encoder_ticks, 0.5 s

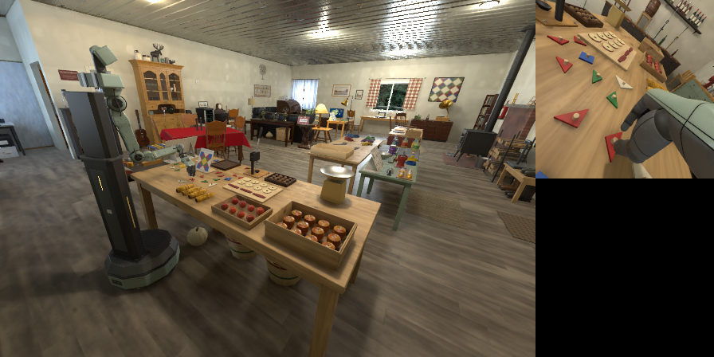R joints 34 2 97 -37 -92 77, 375 -342 58, 0 0 -100, -42 -91 0, 10, tips 20 36 149, 21 76 150, 8 53 89, -13 49 80. Torso joints 758. Base. Camera -1126 -1467 756, 89 24 -38, 27 -96 3
2434,2074,3154,1632,1000,2926,10,20,36,149,21,76,150,8,53,89,-13,49,80,758,0,0,2048

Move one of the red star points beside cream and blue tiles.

2436,2071,3105,1632,1044,2955,10,20,36,149,21,77,151,8,53,89,-13,49,80,758,0,0,2048
